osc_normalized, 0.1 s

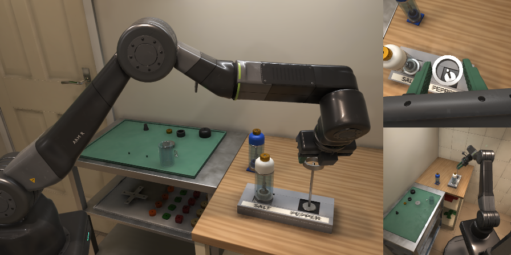R 758 -31 177, 16 62 -77, 97 -25 0, 48. Base. Camera 364 -651 603, 14 89 -43, 98 -19 -7

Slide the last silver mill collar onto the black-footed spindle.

[0.000, -0.004, -0.108, 0.000, 0.000, 0.000, 0.30, 0.000, 0.000, 0.000]
